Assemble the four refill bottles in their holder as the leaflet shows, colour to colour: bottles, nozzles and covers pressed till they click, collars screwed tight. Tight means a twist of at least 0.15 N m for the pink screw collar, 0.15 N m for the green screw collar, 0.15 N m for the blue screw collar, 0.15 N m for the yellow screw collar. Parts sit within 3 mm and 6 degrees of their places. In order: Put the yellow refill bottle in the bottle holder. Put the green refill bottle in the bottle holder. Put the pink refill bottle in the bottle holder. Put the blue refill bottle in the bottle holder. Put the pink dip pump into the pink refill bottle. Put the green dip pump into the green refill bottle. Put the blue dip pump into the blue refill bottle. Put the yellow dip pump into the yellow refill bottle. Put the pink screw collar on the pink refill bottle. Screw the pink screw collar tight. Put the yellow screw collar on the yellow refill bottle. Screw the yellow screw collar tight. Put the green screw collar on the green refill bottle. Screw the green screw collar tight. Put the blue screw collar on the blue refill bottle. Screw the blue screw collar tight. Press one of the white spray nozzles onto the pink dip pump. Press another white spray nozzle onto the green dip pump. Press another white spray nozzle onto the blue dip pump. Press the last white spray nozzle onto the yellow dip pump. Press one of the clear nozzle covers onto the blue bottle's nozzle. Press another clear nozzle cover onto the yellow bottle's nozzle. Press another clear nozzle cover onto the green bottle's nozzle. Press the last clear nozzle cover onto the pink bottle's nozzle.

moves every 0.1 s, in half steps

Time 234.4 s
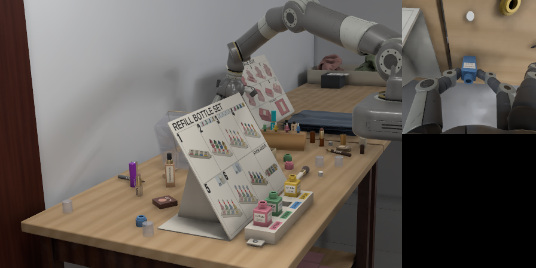C513 R518621800481597513453502412029t500473676i530623658m500525678r470623659e576518711

Rt500527488i500493506m500459479r500492506
Rt500527489i500492506m500459479r500492506
Ri500492506r500492506
Ri500492506m500458479r500492505
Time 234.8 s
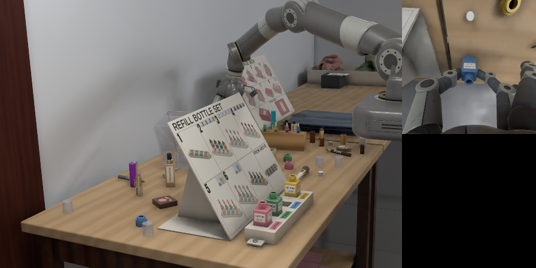C513 R518621800481597513453502412027t500474675i530613666m500524677r470613666e576518712

Ri500492505r500492505
Ri500492505r500492505
R500498500i500494504r500492505
R500494500i500494503r500492504
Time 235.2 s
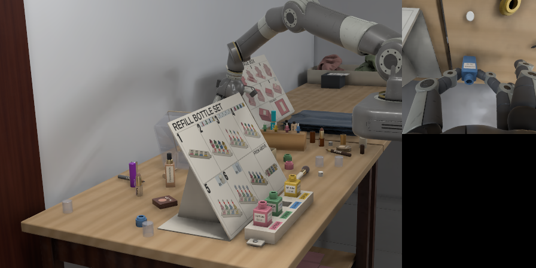C513 R518621800481597513452502412027t500474675i530605672m500524677r470603673e576518711

R502484499
R505468496i500498501r500496502
R508454494i500496502r500496501
R509448492
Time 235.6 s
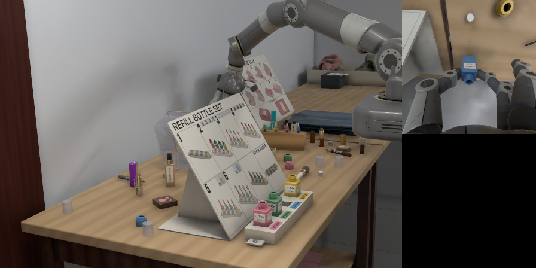C513 R519614800481597513453502412027t500474675i530600674m500524677r470596676e577513710

R511452494
R507472496
R502490499
hold
